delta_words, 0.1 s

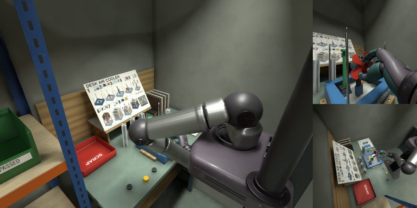R 77 596 779, -66 34 67, 25 -74 62, 37, tips 15 20 124, 24 73 125, 7 72 122, -10 40 66, -22 39 60. Base. Camera 735, 0 46 89, 100 -1 0

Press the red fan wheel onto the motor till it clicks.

R left 14 down 8 away 8 tipnear 1 ccw 1 open 1t500500500i500501500m499502506r500500500l500500500 B500500500
